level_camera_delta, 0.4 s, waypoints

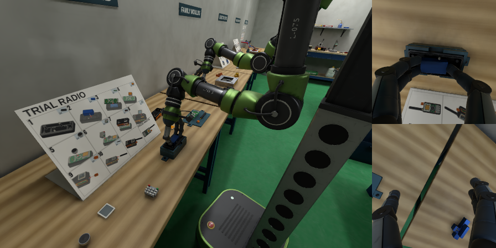R 99 340 1101, -36 92 17, -13 -23 96, 126, tips 0 -75 146, 12 74 147, -12 74 147. L -26 416 564, 8 99 7, -43 10 -89, 45, tips 0 31 145, 12 -31 147, -12 -31 147. Base. Camera 478, 3 52 85, 100 -6 0

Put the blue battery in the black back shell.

R500500500i500500500 L500505499502499504485t500489498i500510498m500509498 B500500500
